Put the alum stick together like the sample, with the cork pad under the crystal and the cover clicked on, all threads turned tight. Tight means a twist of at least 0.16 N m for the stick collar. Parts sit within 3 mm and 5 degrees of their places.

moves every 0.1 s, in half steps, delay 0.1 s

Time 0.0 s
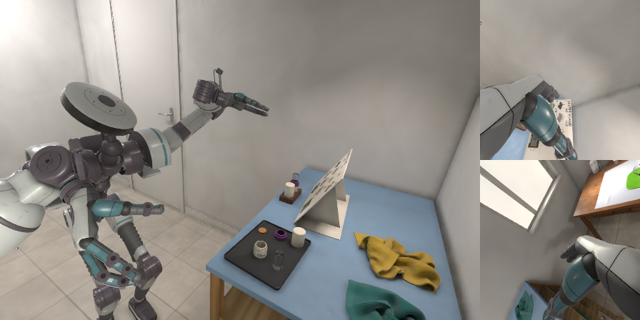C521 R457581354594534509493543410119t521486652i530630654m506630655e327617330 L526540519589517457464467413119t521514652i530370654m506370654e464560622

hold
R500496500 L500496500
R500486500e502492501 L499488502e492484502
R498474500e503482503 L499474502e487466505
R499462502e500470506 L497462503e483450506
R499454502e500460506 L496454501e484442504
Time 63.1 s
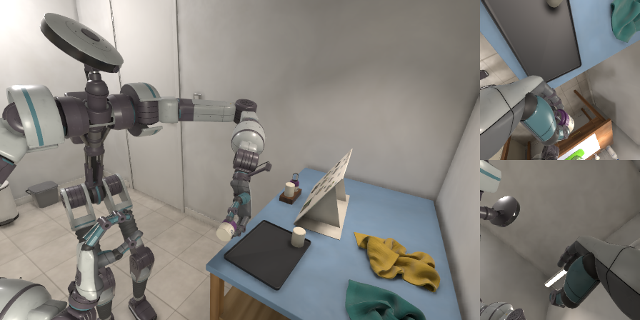C521 R433598386564466569478406474059t521518653i530597655m506598655e300628367 L500614411467509406490401494038t523472653i530415654m506413654e510555572

L516504506506448598500
L516502504502446598500
L515504502499446597500
L516502500497446596500
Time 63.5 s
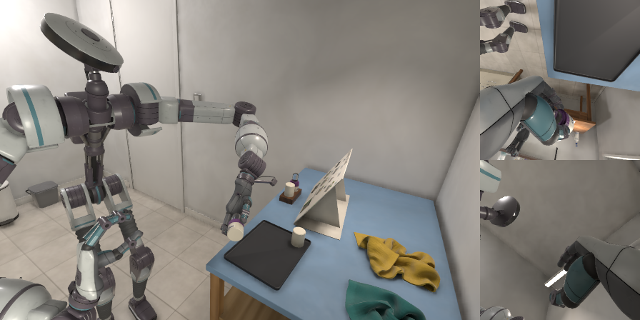C521 R433599386564466569478406474059t521518653i530597655m506598655e300628367 L504614412500504400557418497038t523472653i530415654m506413654e509559574

L518502500495446596500t502461487
L518502500493444597500
L518506500493442595500
L520506499494440592500
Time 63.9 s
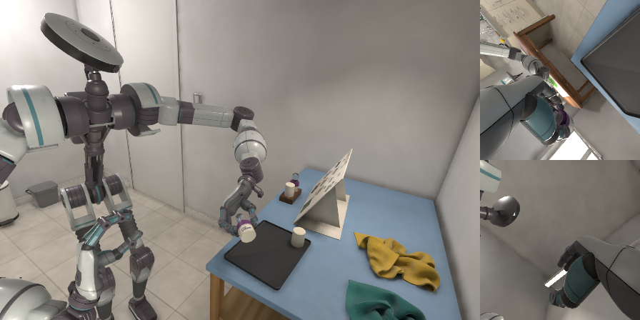C521 R433598386564466569478406474059t521518653i530597655m506598655e300628367 L509615412533514407592471528038t523473653i530415654m506413654e507567578

L520508499494438590500
L522508499494436590500
L523512501495432588500
L525512502496430583500
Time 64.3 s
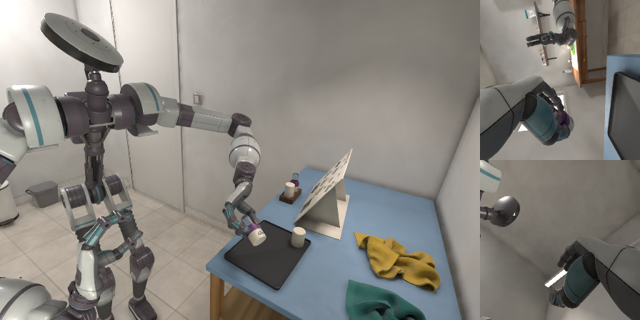C521 R433598386564466569478406474059t521518653i530597655m506598655e300628367 L514618412552542426571527565038t523473653i530415654m506413654e503577581

L523514502497426581500
L524514504499422579500
L522514507502416574500
L525514510503414569500t501461487e503556431
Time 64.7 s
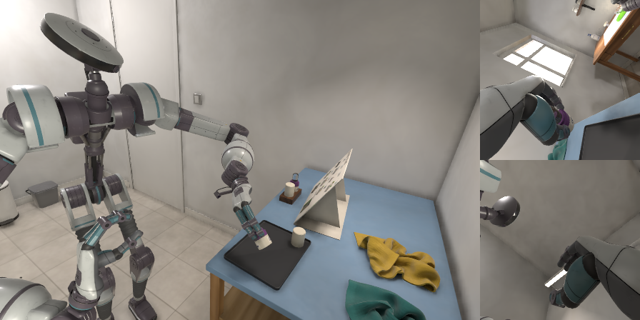C521 R433598386564466569478406474059t521518653i530597655m506598655e300628367 L520623414549573452507551586038t523473653i530415654m506413654e501590578

L522514513506410565500e509552413
L520510516507406562500e510546399
L517508520510404557500e509546387
L518506522511404551500e506540383
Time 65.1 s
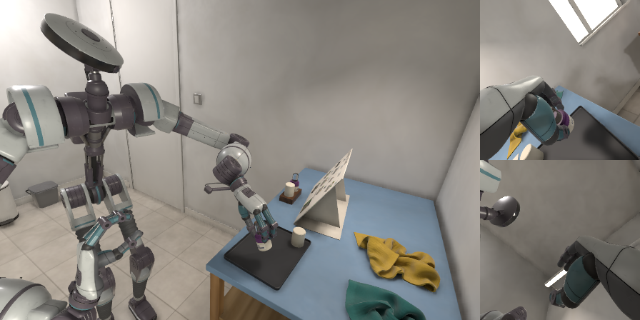C521 R433599386564466569478406474059t521518653i530597655m506598655e300628367 L523628418528594480436533569038t522473653i530415654m506413654e502601563

L512510524512410540500e503536388
L509508520512422530500e498526402
L504528516511450518500e493522440
L504548507508476506500
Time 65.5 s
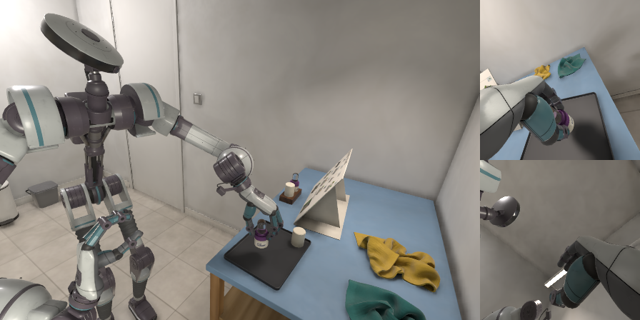C521 R433598386564466569478406474059t521518653i530597655m506598655e300628367 L525630424503600496402504519038t522473653i530415654m506413654e502608543

L502554501
L502542500
L500530498
L498522499500500500500
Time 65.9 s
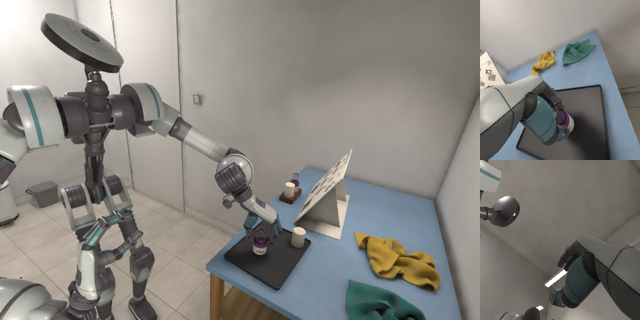C521 R433598386564466569478406474059t521518653i530597655m506598655e300628367 L525640425500600500400500508038t522473653i530415654m506413654e499612540

L500512500
hold
hold
hold
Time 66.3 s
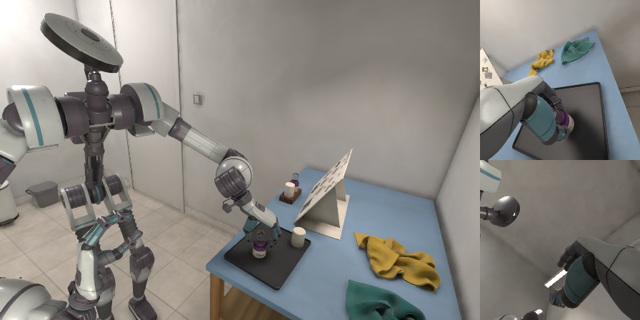C521 R433598386564466569478406474059t521518653i530597655m506598655e300628367 L525642425500600500400500508038t522473653i530415654m506413654e499613541

L500500500
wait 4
L500500500
hold
hold
Lt501463489i499522493m501514495
Lt500482496i500511497m500507498
Lt501500500i501500500m500501500
Lt501500500i500499500m500499500
